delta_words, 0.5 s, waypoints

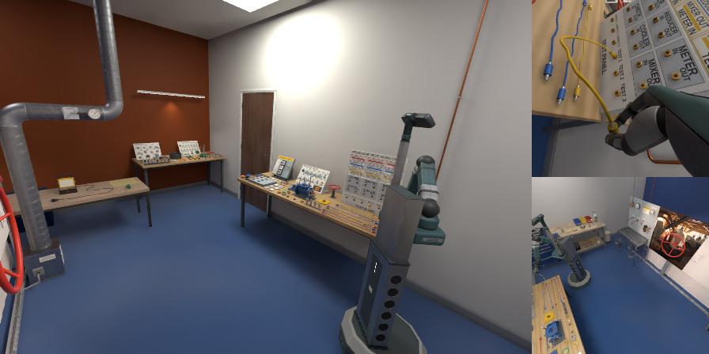R 1196 769 1731, 38 92 10, -6 -9 99, 2, tips 17 35 124, 19 59 126, 7 45 63. Base. Camera 1711, 2 28 96, 100 -5 0

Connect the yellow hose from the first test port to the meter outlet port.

R left 29 up 81 away 68 tipnear 12 ccw 25 tipright 15 close 2t503519493i500480492m500500500
